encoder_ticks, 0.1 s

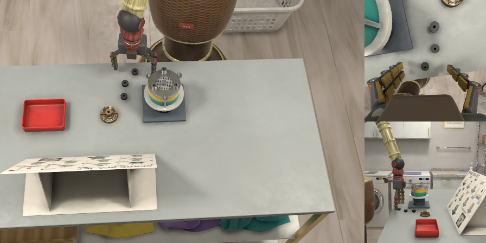R joints 20 11 43 101 0 25 -25, 469 -155 30, 0 0 -100, 9 -100 0, 120. Torso joints 260. Base. Camera 1419 79 1522, -46 -2 -89, -14 99 5
2272,2178,2539,3192,2052,2330,1763,120,260,0,0,2048

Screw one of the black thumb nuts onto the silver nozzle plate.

2271,2183,2541,3189,2052,2326,1764,80,260,0,0,2048
